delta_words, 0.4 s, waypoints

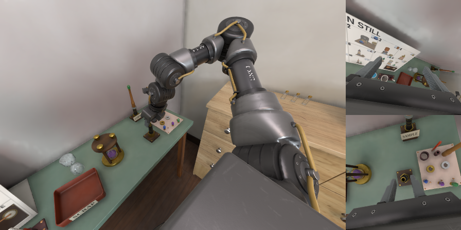R -109 380 413, -34 91 23, 58 0 81, 37. L -551 163 8, -22 78 59, 51 -43 75, 110. Base. Head -42 39. Camera 491, 0 63 77, 100 0 0

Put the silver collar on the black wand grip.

R right 24 up 48 away 33 cw 10 open 12 L right 0 B500500500 E501500
